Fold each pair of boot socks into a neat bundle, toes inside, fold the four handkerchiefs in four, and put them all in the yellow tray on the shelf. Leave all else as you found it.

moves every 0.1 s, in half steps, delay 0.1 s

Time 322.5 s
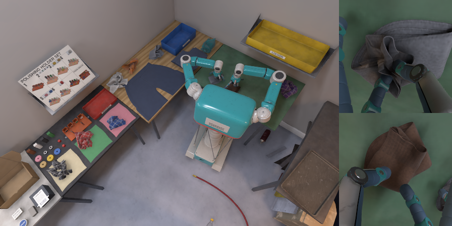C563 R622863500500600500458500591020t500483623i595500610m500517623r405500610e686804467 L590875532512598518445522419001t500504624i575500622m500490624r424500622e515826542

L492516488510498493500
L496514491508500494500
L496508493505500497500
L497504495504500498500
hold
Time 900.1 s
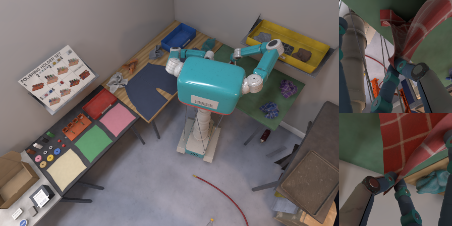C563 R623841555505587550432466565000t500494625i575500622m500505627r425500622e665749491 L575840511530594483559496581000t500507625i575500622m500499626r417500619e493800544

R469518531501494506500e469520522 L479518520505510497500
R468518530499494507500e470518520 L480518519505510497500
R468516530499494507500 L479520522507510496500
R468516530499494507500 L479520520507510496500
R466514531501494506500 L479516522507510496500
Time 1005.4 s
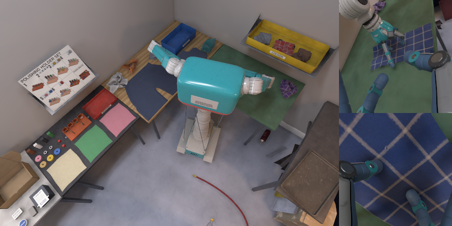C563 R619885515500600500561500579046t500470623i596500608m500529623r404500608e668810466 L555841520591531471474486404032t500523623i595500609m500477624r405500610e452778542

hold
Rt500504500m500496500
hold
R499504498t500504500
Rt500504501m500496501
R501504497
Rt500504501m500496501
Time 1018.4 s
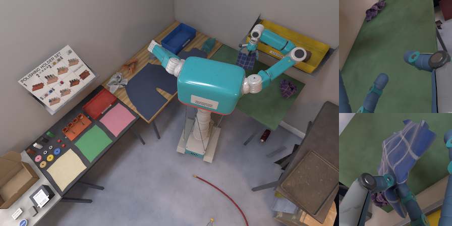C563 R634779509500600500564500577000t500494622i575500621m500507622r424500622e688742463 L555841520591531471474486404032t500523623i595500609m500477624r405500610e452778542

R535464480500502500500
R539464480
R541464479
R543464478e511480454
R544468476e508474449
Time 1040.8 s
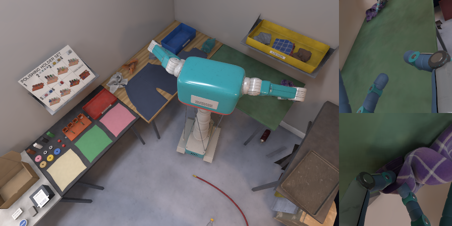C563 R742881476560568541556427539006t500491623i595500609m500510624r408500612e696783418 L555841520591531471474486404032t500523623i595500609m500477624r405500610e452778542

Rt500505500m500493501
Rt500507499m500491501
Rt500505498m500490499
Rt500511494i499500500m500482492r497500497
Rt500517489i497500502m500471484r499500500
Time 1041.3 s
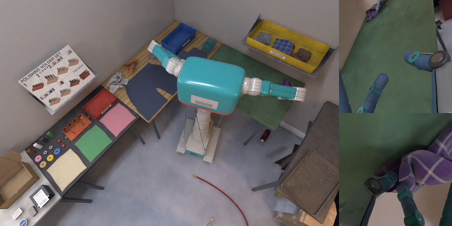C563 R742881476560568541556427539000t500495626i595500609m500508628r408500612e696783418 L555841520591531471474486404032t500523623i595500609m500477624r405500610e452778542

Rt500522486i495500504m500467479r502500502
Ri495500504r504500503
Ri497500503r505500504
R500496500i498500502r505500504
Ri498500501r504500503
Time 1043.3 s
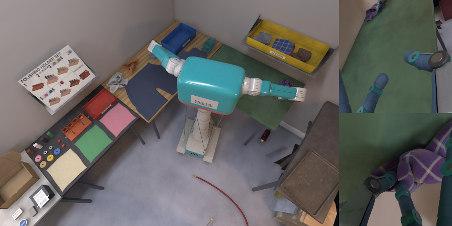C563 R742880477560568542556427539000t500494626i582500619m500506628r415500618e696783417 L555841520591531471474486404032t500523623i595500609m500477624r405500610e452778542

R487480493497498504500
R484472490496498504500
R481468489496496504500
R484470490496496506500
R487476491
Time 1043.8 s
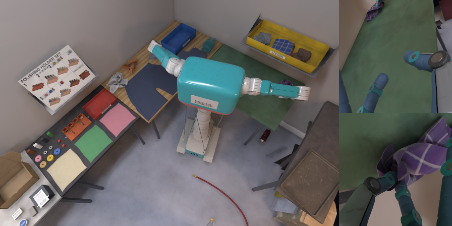C563 R739874475556571542557430542000t500494626i582500619m500506628r415500618e697776415 L555841520591531471474486404032t500523623i595500609m500477624r405500610e452778542

R493482495499498503500
R496488497498498501500
hold
hold
R499498498
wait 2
R495496498499500503500
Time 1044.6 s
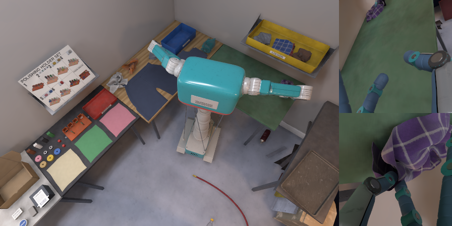C563 R737871474554573542558432544000t500494626i583500619m500506628r415500618e698771413 L555841520591531471474486404032t500523623i595500609m500477624r405500610e452778542

R489494496
R483488493497498504500
R475484490494496505500
R465478488491494509500
R456476488492494511500
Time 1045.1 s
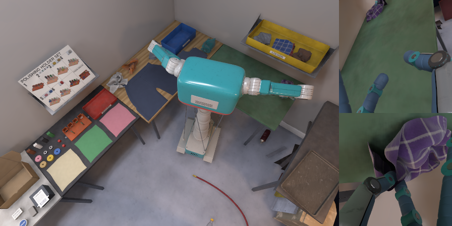C563 R733869473551576540560435547000t500494626i583500619m500506628r415500618e698768412 L555841520591531471474486404032t500523623i595500609m500477624r405500610e452778542

R454474489490494512500
R453472490490494512500
R453472492490494512500m500467479
R454472494490492512500
R456470497490492512500
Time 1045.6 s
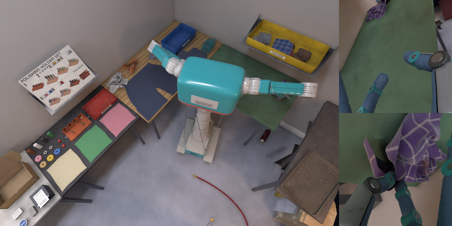C563 R721863470541584536563446555000t500494625i583500619m500506628r415500618e698758410 L555841520591531471474486404032t500523623i595500609m500477624r405500610e452778542

R455470500490494512500
R456470502489494510500
R460470505489494510500
R461470506491494509500
R462468508491496509500
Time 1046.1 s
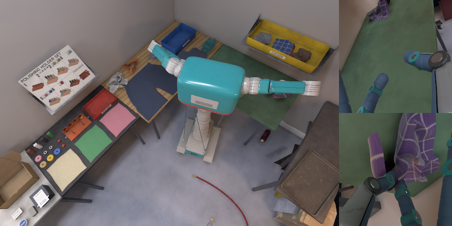C563 R710857470531590531564456563000t500494625i583500619m500506628r415500618e696751409 L555841520591531471474486404032t500523623i595500609m500477624r405500610e452778542

R461468511491496509500
R459468512490496507500
R459468512490494507500
R460466514489494510500
R460466514489496510500t500521486
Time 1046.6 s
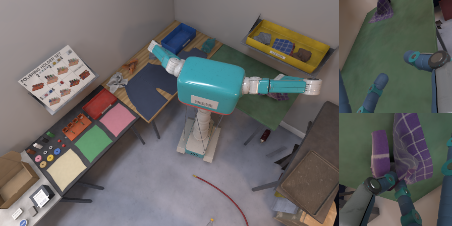C563 R698848473521595523564469570000t500494625i583500619m500506628r415500618e696748409 L555841520591531471474486404032t500523623i595500609m500477624r405500610e452778542

R458466514490496507500
R459466516490494507500
R462466517491494509500e501492520
R462466517491496509500
R460466518490496507500
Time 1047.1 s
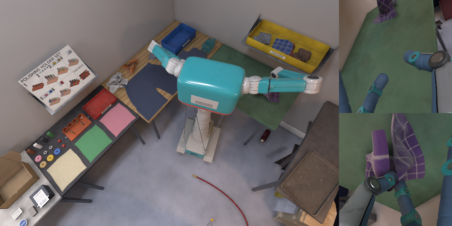C563 R687840478512598515563481576000t500494625i583500619m500506628r415500618e696746412 L555841520591531471474486404032t500523623i595500609m500477624r405500610e452778542

R460466518490496507500
R462466519491496509500
R462468519493494508500
R462468519494494505500
R462466519496494502500
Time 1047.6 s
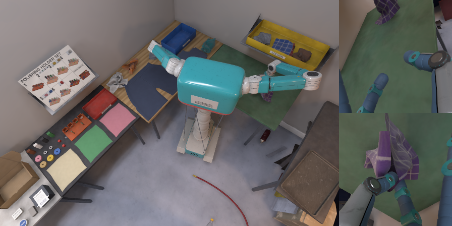C563 R676831483505600507560492579000t500495625i583500619m500506628r415500618e697746418 L555841520591531471474486404032t500523623i595500609m500477624r405500610e452778542

R462466519498494501500
R462468519498494501500
R462468519498496501500
R461466520498494501500
R463466521498494501500
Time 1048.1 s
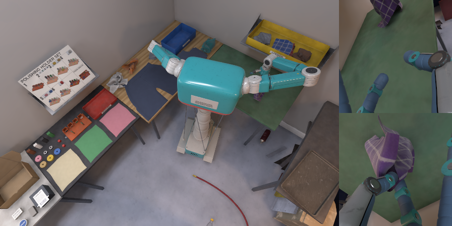C563 R666824487503600504556495582000t500495625i583500619m500506628r415500618e697745426 L555841520591531471474486404032t500523623i595500609m500477624r405500610e452778542

R463466521498494501500
R463468521498494501500
R462468522498494501500
R463468523498494501500e494488541
R463468523498494501500
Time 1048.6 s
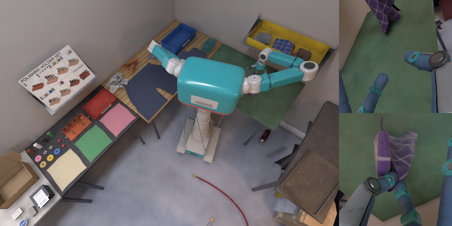C563 R655815494502600503551497586000t500495625i583500619m500506628r415500618e697744436 L555841520591531471474486404032t500523623i595500609m500477624r405500610e452778542

R463468521498494501500
R464468522498494501500
R463470523499494503500
R461470524498494501500
R462472526498494501500
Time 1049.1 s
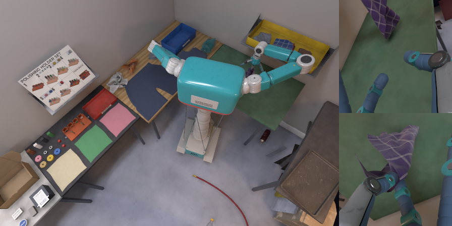C563 R645807500500600501546499589000t500495625i583500619m500506628r415500618e694742448 L555841520591531471474486404032t500523623i595500609m500477624r405500610e452778542

R462472526498492501500
R463474525500490500500
R463474523500490500500
R461474524500490500500
R460474527500490500500
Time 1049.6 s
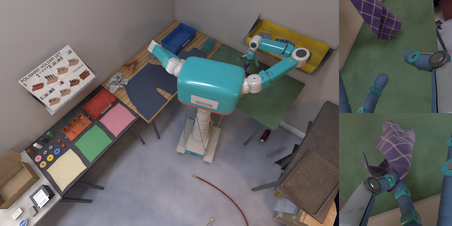C563 R635800507500600500539500592000t500495625i583500619m500506628r415500618e689740460 L555841520591531471474486404032t500523623i595500609m500477624r405500610e452778542

R461474529500490500500e473486540
R461476529501490502500e471486539
R462476526502490499500
R462478526502490499500
R463478528500490500500
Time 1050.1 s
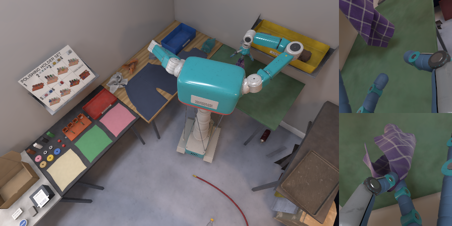C563 R624794515500600500530500595000t500495625i583500619m500506628r415500618e681737471 L555841520591531471475486404032t500523623i595500609m500477624r405500610e452778542

R469482522500490500500
R475484517500492500500
R483488511
R490492507503498501500
R495496503
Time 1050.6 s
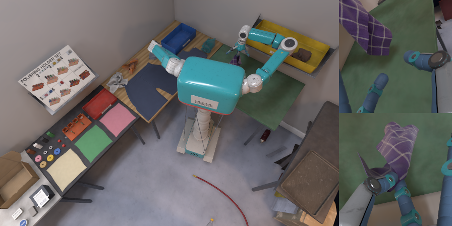C563 R617790521500600499523501597000t500495625i583500619m500506628r415500618e675735478 L555841520591531471475486404032t500523623i595500609m500477624r405500610e452778542

R497496499500500500500
hold
hold
R501498497
hold
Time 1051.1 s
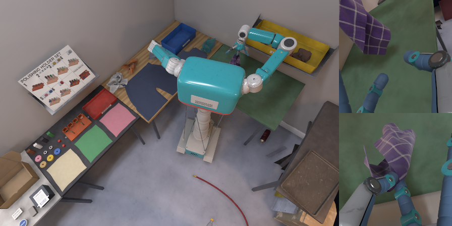C563 R616789522500600500523500597000t500495625i583500619m500506628r415500618e674735479 L555841520591531471474486404032t500523623i595500609m500477624r405500610e452778542

hold
hold
hold
hold
hold
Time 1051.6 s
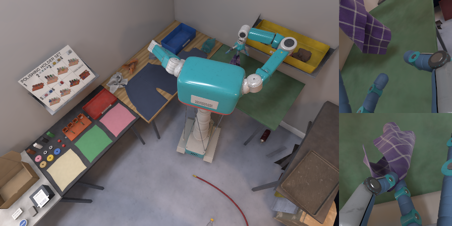C563 R616789522500600500523500597000t500495625i583500619m500506628r415500618e675735478 L555841520591531471474486404032t500523623i595500609m500477624r405500610e452778542

hold
hold
hold
hold
hold
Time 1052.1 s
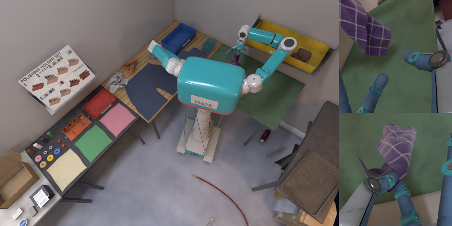C563 R616789522500600500523500597000t500495625i583500619m500506628r415500618e675735478 L555841520591531471474486404032t500523623i595500609m500477624r405500610e452778542

hold
hold
hold
hold
hold
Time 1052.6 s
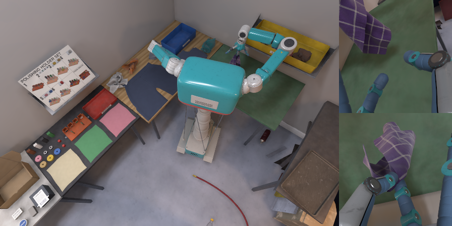C563 R616789522500600500523500597000t500495625i583500619m500506628r415500618e675735478 L555841520591531471474486404032t500523623i595500609m500477624r405500610e452778542

hold
hold
hold
hold
hold
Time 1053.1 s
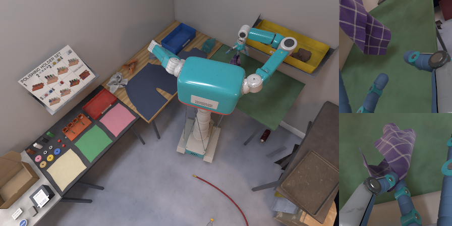C563 R616789522500600500523500597000t500495625i583500619m500506628r415500618e675735478 L555841520591531471474486404032t500523623i595500609m500477624r405500610e452778542

hold
hold
hold
hold
hold
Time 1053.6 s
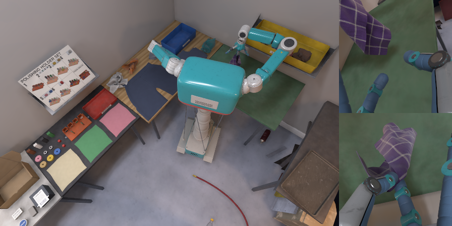C563 R616789522500600500523500597000t500495625i583500619m500506628r415500618e675735478 L555841520591531471474486404032t500523623i595500609m500477624r405500610e452778542

hold
hold
hold
hold
hold
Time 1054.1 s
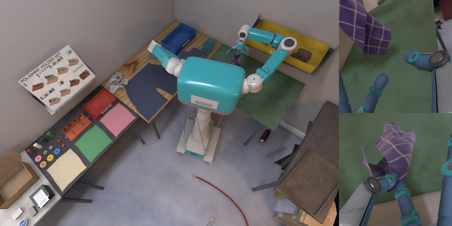C563 R616789522500600500523500597000t500495625i583500619m500506628r415500618e675735478 L555841520591531471474486404032t500523623i595500609m500477624r405500610e452778542

hold
Lt500499500m500501499
hold
R499498498500498500500
R499498498500496500500
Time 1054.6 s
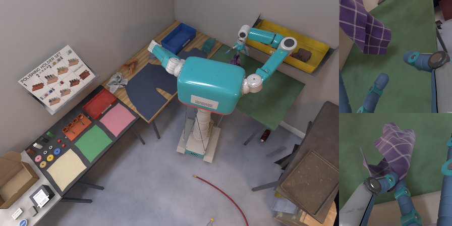C563 R616789522500600500523500597000t500495625i583500619m500506628r415500618e675735478 L555841520591531471474486404030t500522623i595500609m500478623r405500610e452778542

R499498498500494500500 L502496499
R499498498500492500500 L503496501
R499496498500490500500 L503496501502500499500
R499496498500488500500 L503496501
R499498498500484500500 L505496502
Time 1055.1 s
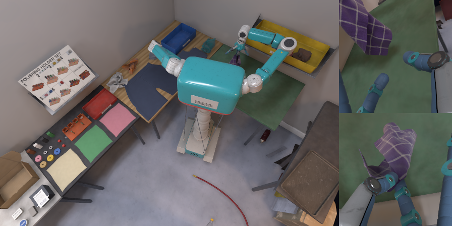C563 R616789522500600500517500599000t500495625i583500619m500506628r415500618e675736479 L555841520591531471474487404030t500522623i595500609m500479623r405500610e452778542

R499498498500478500500 L508494503
R500498500500474500500 L508494503
R500496500500470500500 L509494504502498499500
R499496498500464500500 L512494505501498497500
R498498496500460500500 L512492505
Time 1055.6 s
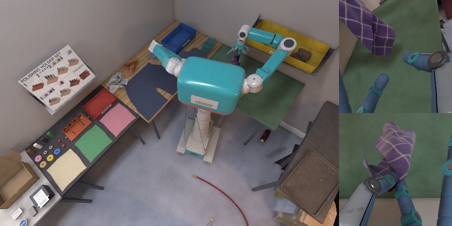C563 R616789522500600500492500600000t500495625i583500619m500506628r415500618e675737479 L558840522591530472475488404030t500522623i595500609m500479623r405500610e453778543

R499498498500456500500 L514490506
R499498498500452500500e500500500 L515492508502500499500
R499496498500448500500 L516492510503498496500
R499496498500444500500 L516490510
R499498498500438500500 L518488509
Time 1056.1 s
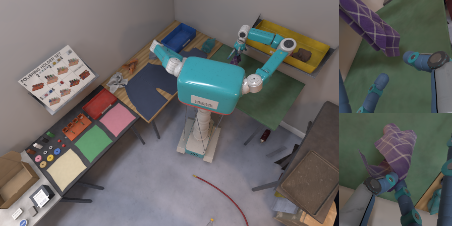C563 R616789522500600500450500587000t500495625i583500619m500506628r415500618e675738479 L562838524592529473476489404030t500522623i595500609m500479623r405500610e455779544

R499498498500436500500 L521488510501500497500
R499498498500434500500 L521488512503498496500
R499496498500432500500 L521488512
R499496498500430500500 L521488512501498497500
R499498498500428500500 L522488513
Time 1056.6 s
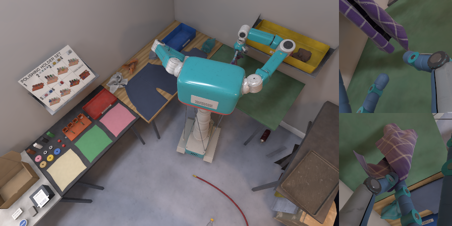C563 R616789522500600500412500548000t500495625i583500619m500506628r415500618e675741480 L567836527593527474476490403030t500522623i595500609m500479623r405500610e459780545

R499498498500428500500e501508502 L521488512501500497500
R499498498500428500500 L521488512503500496500
R499496498500428500500 L521488512503498496500
R499496498500430500500 L521488512
R499498498500432500500 L521488512501498497500
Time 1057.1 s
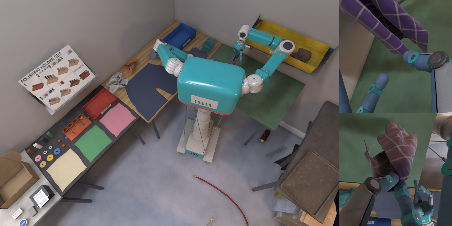C563 R616789522500600500403500477000t500496625i583500619m500506628r415500618e675744481 L574833531594525476477492403030t500522623i595500609m500479623r405500610e463780547

R499498498498434501500 L521490512
R499498498500438500500e500502500 L518492509501498497500
R499498498500442500500 L518490509
R500496496500444500500 L515490508501500497500
R499496498500448500500 L515490508503500496500
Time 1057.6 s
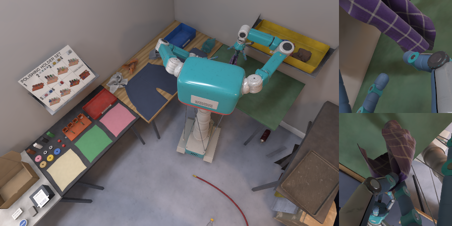C563 R616789522500600500428500431000t500496624i583500619m500506628r415500618e675746481 L579831534594523477478493403030t500522623i595500609m500479623r405500610e467781548

R499498498500454500500 L515492508
R499498498500458500500 L514490506
R499496498500462500500 L512492505502498499500
R499496498500466500500 L509494504
R499498498500472500500 L506494504
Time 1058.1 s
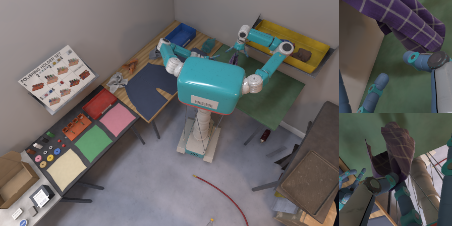C563 R616789522500600500465500406000t500496624i583500619m500505628r415500618e675748482 L583829536595522478478495402030t500522623i595500609m500479623r405500610e470781549

R499498498500478500500 L506492504
R501498497500482500500 L505496502
R499496498500484500500 L504496500499500498500
R499496498500488500500
R499498498500492500500 L502496499
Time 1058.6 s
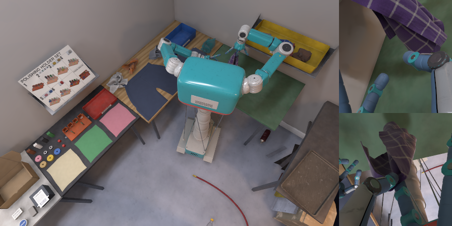C563 R616789522500600500484500401000t500496624i583500619m500505628r415500618e675749482 L584828537595521478478495403030t500522623i595500609m500479623r405500610e471781550

R499498498500494500500
hold
hold
hold
hold
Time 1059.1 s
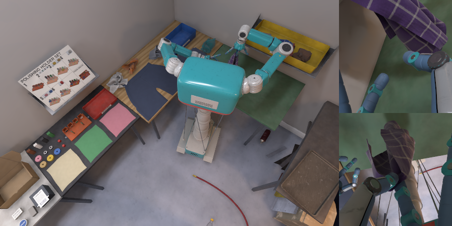C563 R616789522500600500487500401000t500496624i583500619m500505628r415500618e675749482 L585828537595521478478495402030t500522623i595500609m500479623r405500610e472781550

hold
hold
hold
hold
hold
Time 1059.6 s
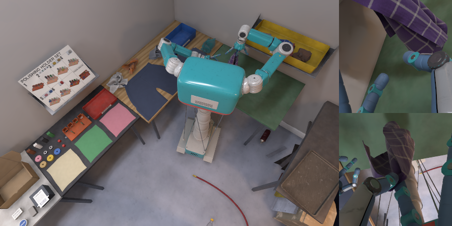C563 R616789522500600500487500401000t500496624i583500619m500505628r415500618e675749482 L585828537595521478478495402030t500522623i595500609m500479623r405500610e472781550

hold
R499498498500498500500 L500498500
hold
R499498498500498500500 L502496499502502499500
R500496496500496500500 L504496500
R500496496500494500500 L505498502500504500500
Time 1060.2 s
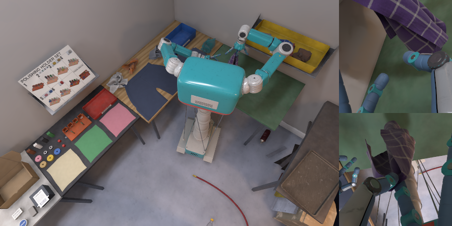C563 R616789522500600500488500401000t500496624i583500619m500505628r415500618e675749482 L585828538595521477478495403030t500522623i595500609m500479623r405500610e472781550

R499498498500492500500 L505498502500506500500
R500498500500492500500 L508496503500508500500
R499498498500490500500 L511498504500508500500
R499496498500488500500 L512498505500510500500
R499496498502484499500 L514498506500512500500
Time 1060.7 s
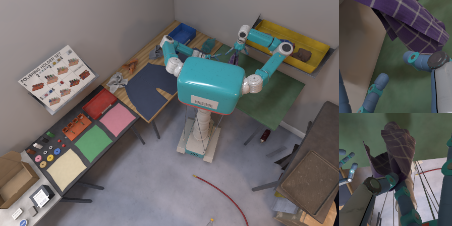C563 R616789522500600499495499400000t500496624i583500619m500505628r415500618e675749482 L587828539594521472473495404030t500522623i595500609m500479623r405500610e477777552

R499496498502484499500 L517496507500512500500
R499498498500482500500 L517496507500514500500
R499498498500482500500 L517498507501514502500
R499498498500482500500 L518498509501514502500
R498496496500482500500 L518498509500514500500
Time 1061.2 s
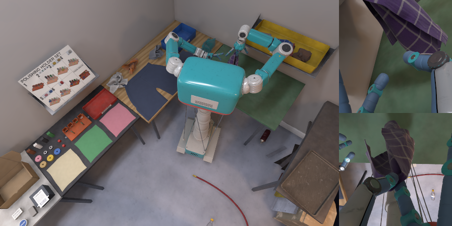C563 R616789522500600500511500401000t500496624i583500619m500505628r415500618e675750482 L591828541590521461461495408030t500522623i595500609m500479623r405500610e488771554

R498496496500482500500 L517498507500514500500
R499498498500482500500 L514498506500512500500e547490499
R501498497500484500500 L514498506500512500500
R501496497500486500500 L514496506502510499500
R499496498500488500500e503492496 L511496504502510499500
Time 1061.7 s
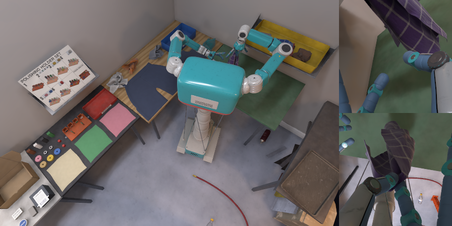C563 R616789522500600500526500403000t500496624i583500619m500505628r415500618e675750482 L595829543585521451451495413030t500522623i595500609m500479623r405500610e500769554

R497498499500490500500 L508496503500508500500
R499498498500494500500 L508496503500506500500
R499498498500494500500 L507498501500504500500
hold
R498496496 L500498500500502500500
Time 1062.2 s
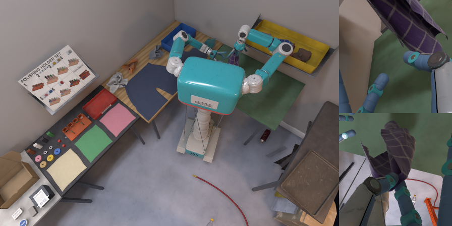C563 R616789522500600500535500406000t500496624i583500619m500505628r415500618e675750482 L598829544581521445444495417030t500522623i595500609m500479623r405500610e506769553

R498496496500498500500
hold
hold
hold
hold
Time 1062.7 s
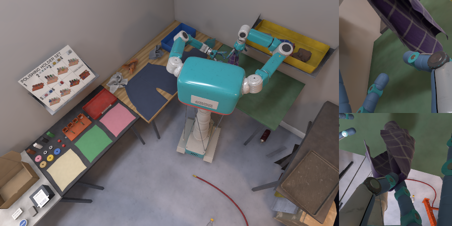C563 R616789522500600500536500407000t500496624i583500619m500505628r415500618e675750482 L599829544580521444444495418030t500522623i595500609m500479623r405500610e506770553

hold
hold
hold
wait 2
L502498495502498499500
L504498491502496499500t500496499i500500499m500505499r499500499
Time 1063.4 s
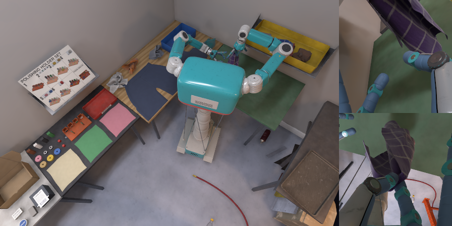C563 R616789522500600500536500407000t500496624i583500619m500505628r415500618e675750482 L599829544580521444444495417030t500522623i595500609m500479623r405500610e506770553

L510500484501494497500t500498500i501500499m500502500
L513500478503490496500t500497499i501500499m500504499
L517500471504486496500t500501501m500499501
L517500467505484493500t500501501i503500497r498500498
L518502469505486493500
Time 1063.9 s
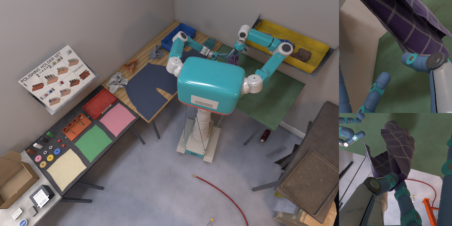C563 R616789522500600500536500407000t500496624i583500619m500505628r415500618e675750482 L602829539586520452451499413025t500520623i594500611m500481623r406500610e504771553

L514502475504488496500
L509500482503492496500i502500498r497500497
L505498488501496497500
hold
L500498496r498500498
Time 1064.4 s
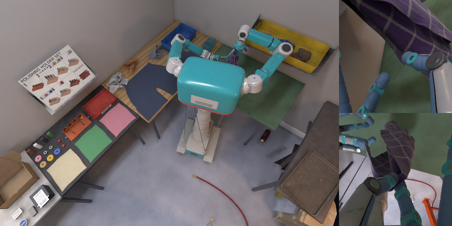C563 R616789522500600500536500407000t500496624i583500619m500505628r415500618e675750482 L605830535590518459458503409026t500520624i594500611m500480623r406500610e500777552

Li502500498
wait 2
L501498497i502500498
L503498496
L506500495500498500500
L510500493i502500498
